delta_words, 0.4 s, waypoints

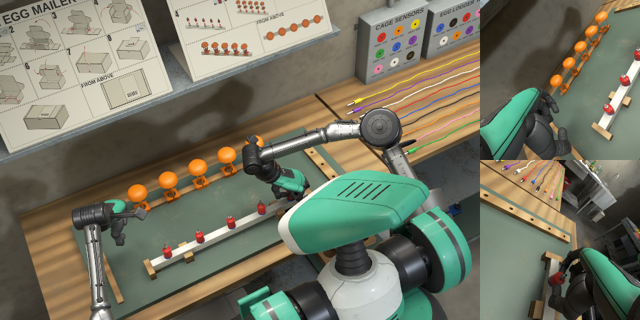R 38 1239 1056, -1 100 -1, 98 1 18, 9, tips 20 30 107, 20 62 109, 7 45 62, -10 43 56, -22 42 51. L -390 1125 876, -1 100 0, 3 0 -100, 17, tips 17 -25 106, 17 -70 108, 6 -44 74, -10 -40 66, -21 -39 59. Base. Camera 1306, -6 71 70, 100 9 0

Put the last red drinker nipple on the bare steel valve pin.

R left 1 down 1 away 1 tipaway 0 open 6t499495500i501505500m500499501r499500500l500500500 L right 0t500500500i500500500m500500500r500500499l500500500 B500500500
